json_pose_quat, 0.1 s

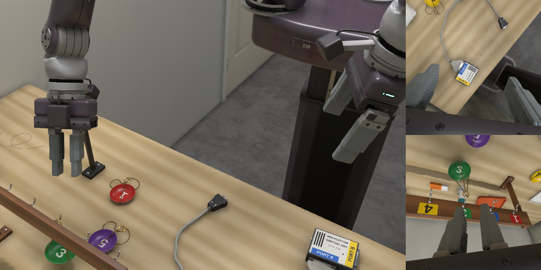R 479 -426 221, 48 17 -86, -34 94 -1, 22. L 348 -1 349, 1 -27 -96, -95 -31 8, 94. Base. Camera 876 -2 729, -72 -30 -63, -39 92 1
{"right": {"position": [0.479, -0.426, 0.221], "rotation": [0.262, -0.169, 0.949, 0.044], "gripper": 0.022}, "left": {"position": [0.348, -0.001, 0.349], "rotation": [0.110, 0.805, -0.577, 0.085], "gripper": 0.094}, "base": [0.000, 0.000, 0.000]}

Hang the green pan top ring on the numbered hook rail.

{"right": {"position": [0.461, -0.427, 0.237], "rotation": [0.260, -0.169, 0.950, 0.047]}, "left": {"rotation": [0.110, 0.805, -0.576, 0.085]}}
